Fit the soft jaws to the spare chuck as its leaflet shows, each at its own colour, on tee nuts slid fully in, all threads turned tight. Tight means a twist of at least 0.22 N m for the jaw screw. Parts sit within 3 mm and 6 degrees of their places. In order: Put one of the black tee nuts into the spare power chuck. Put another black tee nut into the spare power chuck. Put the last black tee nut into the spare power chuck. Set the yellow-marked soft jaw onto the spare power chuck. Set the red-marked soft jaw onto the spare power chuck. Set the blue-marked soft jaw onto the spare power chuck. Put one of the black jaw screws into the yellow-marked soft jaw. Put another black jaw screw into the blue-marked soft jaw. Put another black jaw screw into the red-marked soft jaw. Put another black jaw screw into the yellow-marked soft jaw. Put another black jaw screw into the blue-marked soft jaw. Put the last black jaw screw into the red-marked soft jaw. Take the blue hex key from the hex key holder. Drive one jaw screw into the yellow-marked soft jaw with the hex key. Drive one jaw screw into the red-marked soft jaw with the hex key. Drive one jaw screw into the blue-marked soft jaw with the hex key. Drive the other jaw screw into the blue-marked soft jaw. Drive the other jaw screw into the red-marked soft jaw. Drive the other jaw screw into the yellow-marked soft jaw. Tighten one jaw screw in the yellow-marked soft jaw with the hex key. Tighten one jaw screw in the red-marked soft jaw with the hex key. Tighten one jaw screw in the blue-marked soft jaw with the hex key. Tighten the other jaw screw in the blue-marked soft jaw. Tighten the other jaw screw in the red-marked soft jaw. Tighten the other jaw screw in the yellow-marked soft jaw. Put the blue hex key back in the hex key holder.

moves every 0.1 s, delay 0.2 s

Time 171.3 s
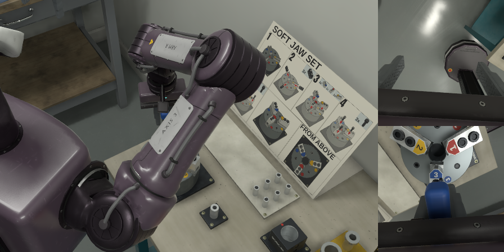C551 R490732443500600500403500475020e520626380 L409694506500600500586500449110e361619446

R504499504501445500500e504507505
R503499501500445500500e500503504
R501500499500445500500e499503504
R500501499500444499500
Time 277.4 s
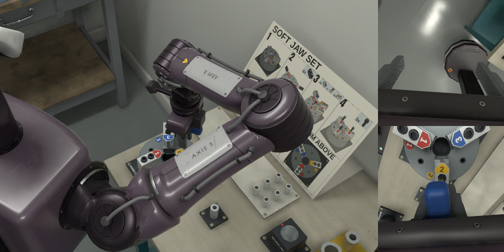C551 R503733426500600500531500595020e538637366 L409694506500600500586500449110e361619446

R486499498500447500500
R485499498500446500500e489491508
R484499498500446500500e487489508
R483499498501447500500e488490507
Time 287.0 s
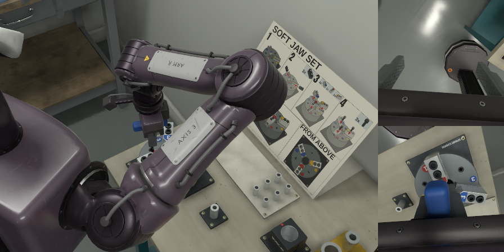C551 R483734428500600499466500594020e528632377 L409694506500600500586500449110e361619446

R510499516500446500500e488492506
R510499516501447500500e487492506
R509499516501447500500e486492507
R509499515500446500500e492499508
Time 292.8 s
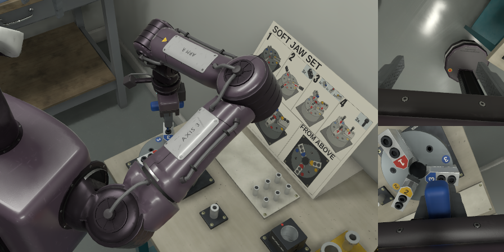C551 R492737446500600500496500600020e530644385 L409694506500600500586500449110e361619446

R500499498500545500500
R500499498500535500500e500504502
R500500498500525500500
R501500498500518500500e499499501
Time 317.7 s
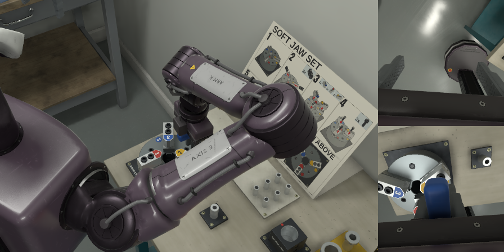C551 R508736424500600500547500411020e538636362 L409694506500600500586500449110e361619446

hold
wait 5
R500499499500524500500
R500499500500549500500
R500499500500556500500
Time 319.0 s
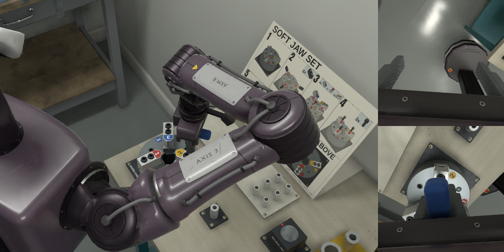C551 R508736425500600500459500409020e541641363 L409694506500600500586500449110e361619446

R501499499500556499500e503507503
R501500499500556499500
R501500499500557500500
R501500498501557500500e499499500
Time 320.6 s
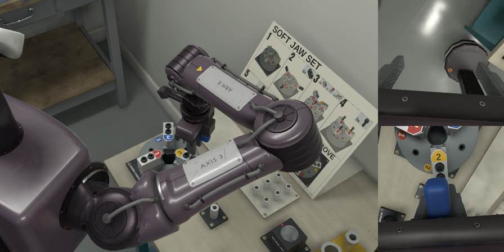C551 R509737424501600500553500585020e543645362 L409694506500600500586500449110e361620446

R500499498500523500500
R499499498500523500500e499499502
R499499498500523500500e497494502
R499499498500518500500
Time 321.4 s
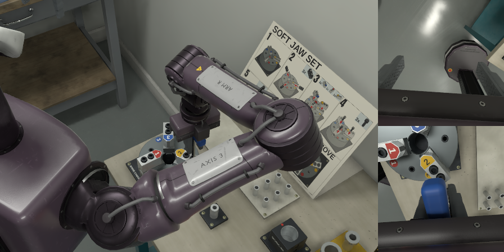C551 R509737424500600500590500544021e543644362 L409694506500600500586500449110e361619446

R499499498500510500500
R500499498500510500500
R499499498501510500500
R499499498500497500500
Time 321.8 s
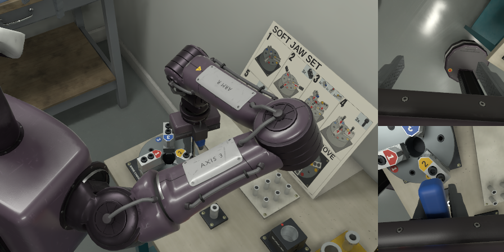C551 R509737424500600499595500533022e543644362 L409694506500600500586500449110e361620446

hold
R500499499
hold
hold
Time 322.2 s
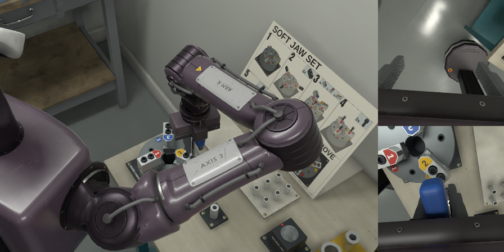C551 R509737423500600499594500534022e543644362 L409694506500600500586500449110e361620446

hold
hold
hold
hold
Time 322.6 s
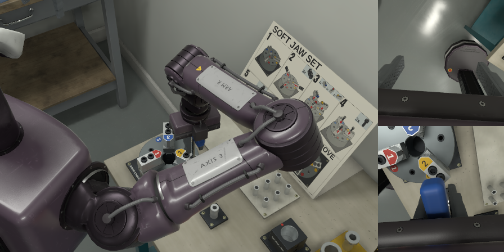C551 R509737424500600499594500534021e543644362 L409694506500600500586500449110e361620446

R499499499500502500500
hold
R499499499500501500500
R499499499501494500500
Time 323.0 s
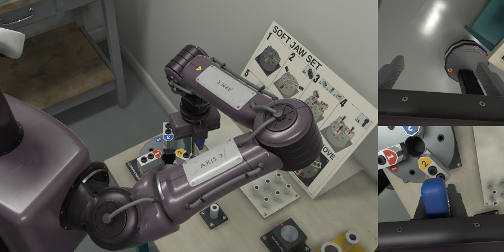C551 R509737424500600499594500534021e543644362 L409694506500600500586500449110e361620446

R499499499501486500500
R499493499501488500500
R500486499
R500487498500497500500
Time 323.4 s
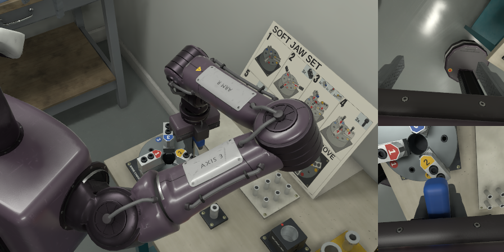C551 R509736424500600500589500545020e543644362 L409694506500600500586500449110e361620446

R500494497500493500500e498495499
R503498494500478500500e499495495
R506499489500462500500e500496491
R507501486500452500500e502498488
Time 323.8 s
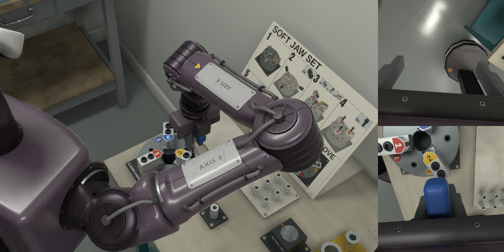C551 R509732423500600500583500556020e543642360 L409694506500600500586500449110e361619446

R507502484500447500500e502498487
R508505484500445500500e502499488
R508509485500445500500e502501489
R507513485500445499500e503503490
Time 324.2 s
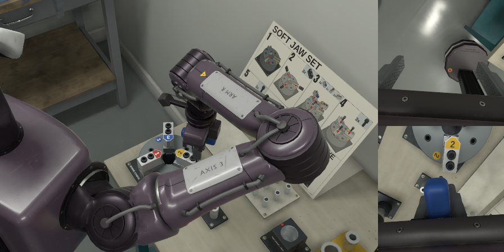C551 R512733417500600500523500597020e543641354 L409694506500600500586500449110e361620446

R507516485500444499500e505506491
R508518485500445500500e508514491
R508521485500445500500e508517492
R507521484500444500500e509521490
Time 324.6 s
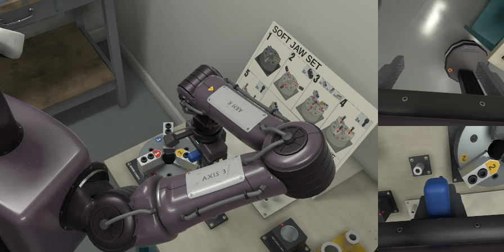C551 R516740411500600500441500581020e545642349 L409694506500600500586500449110e361620446

R507518484500445500500e507517489
R507514485500445500500e506516487
R507511486500445500500
R506507488500454500500
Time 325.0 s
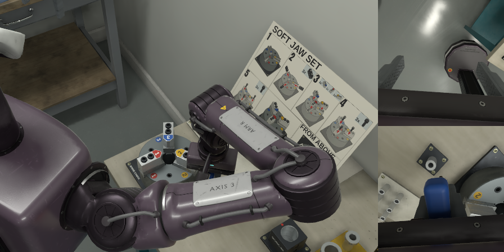C551 R520749404500600500400500509020e549651343 L410694506500600500586500449110e361620446

R504504491501466500500
R502502494500481500500
hold
R499499499500499500500
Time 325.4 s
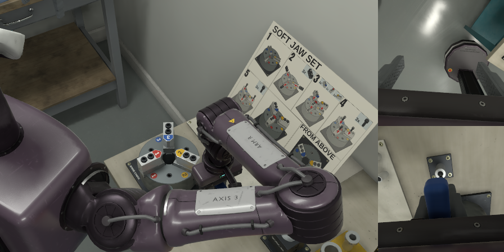C551 R522752400500600500414500450020e550655337 L410694506500600500586500449110e362620446

hold
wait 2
R500499499
hold
hold
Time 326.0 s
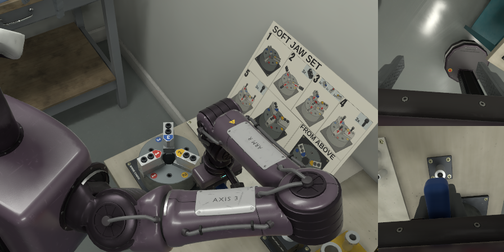C551 R522752400500600500415500448020e550656337 L410694506500600500586500449110e362620446

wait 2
R500503499500499499500
R500507499
R500508499e502508504
R499506499e503509501
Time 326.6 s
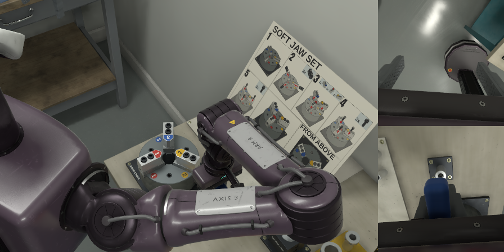C551 R522753400500600500415500447020e550656337 L409694506500600500586500449110e362620446

R500503499
hold
R499500499
hold
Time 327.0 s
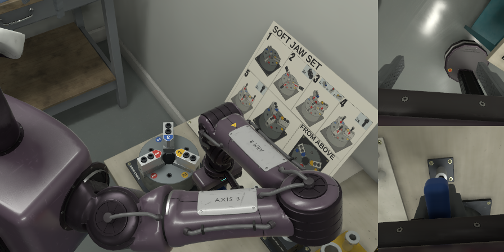C551 R523756400500600500415501447020e551658338 L410694506500600500586500449110e361620446

R499499499
hold
hold
R499499500
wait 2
R499499499
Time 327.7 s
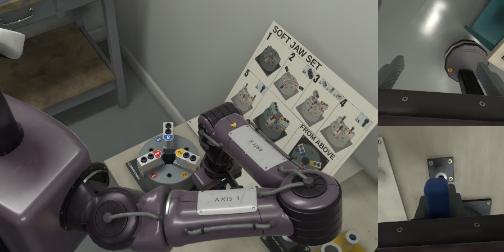C551 R522756400501600500415500447020e551658338 L410694506500600500586500449110e361620446

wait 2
R499504499
R499510499
R499514500e503512504
R500515500e503514504
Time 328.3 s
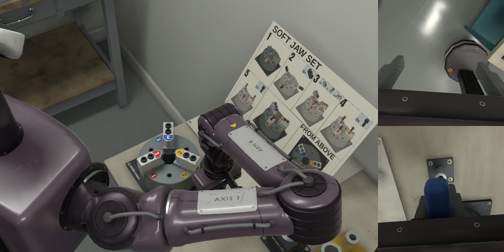C551 R522758400500600500415500447020e551659338 L409694506500600500586500449110e361620446

R499513499e502510503
R499509499e501507503
R499505499e501506501
R499502499e501506500
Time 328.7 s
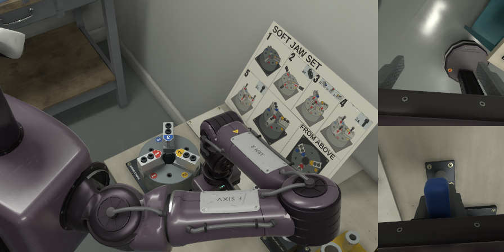C551 R522764400500600500415500447020e552663340 L410694506500600500586500449110e361619446

hold
R499500500
hold
hold
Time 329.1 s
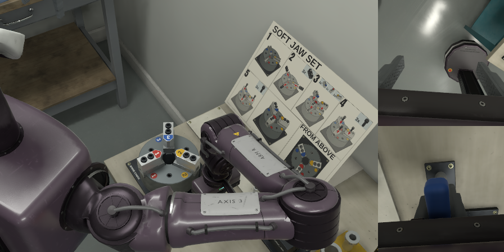C551 R522765400501600500415501447020e552666339 L410694506500600500586500449110e361620446

hold
hold
R499499499500500500521
hold
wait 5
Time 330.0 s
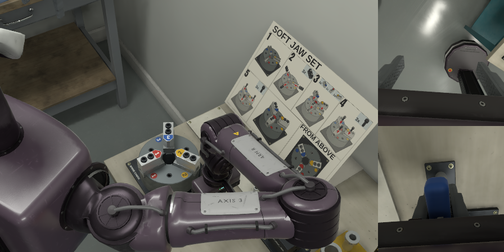C551 R522765400501600500415500447031e552666340 L410694506500600500586500449110e362620446

R500493499
R500484499
R499471499
R499459499
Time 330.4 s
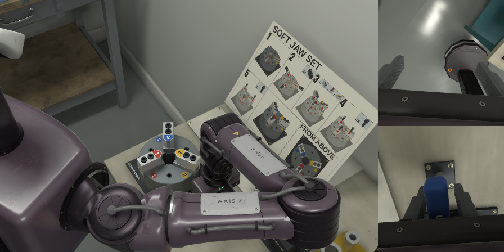C551 R522764400501600500415500447041e552665339 L410694506500600500586500449110e361620446

R499451499e497483491
R499449499e494474494
R499455499e493472495
R499464499e493477497
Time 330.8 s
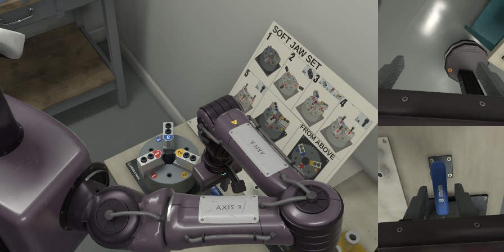C551 R522747400501600501415501447041e551661334 L410694506500600500586500449110e361620446

R499478499e495484500
R500492499
hold
hold
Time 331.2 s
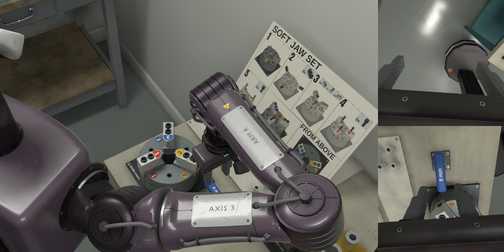C551 R522732400501600500415501447041e548651332 L409694506500600500586500449110e362620446

hold
R499499499
hold
hold
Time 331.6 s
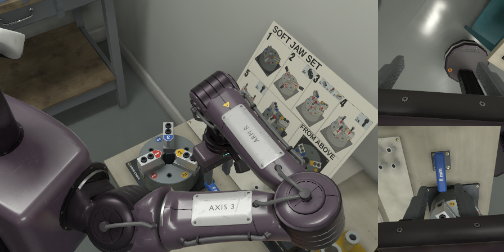C551 R522732400501600500415500447041e548651332 L410694506500600500586500449110e362620446

hold
hold
hold
hold
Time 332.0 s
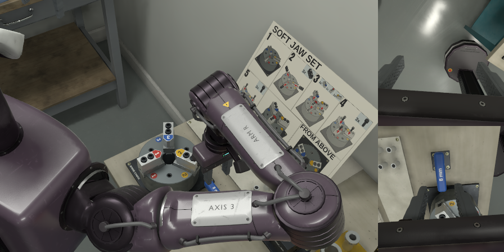C551 R522731400501600500415500447041e548651332 L409694506500600500586500449110e362620446

hold
hold
hold
hold
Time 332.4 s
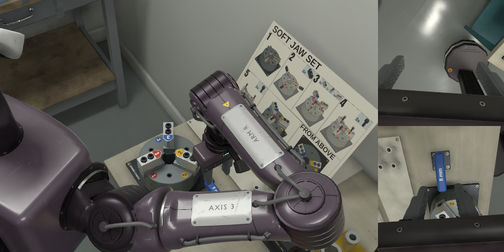C551 R522731400501600500415500447041e548651332 L409694506500600500586500449110e362620446

done
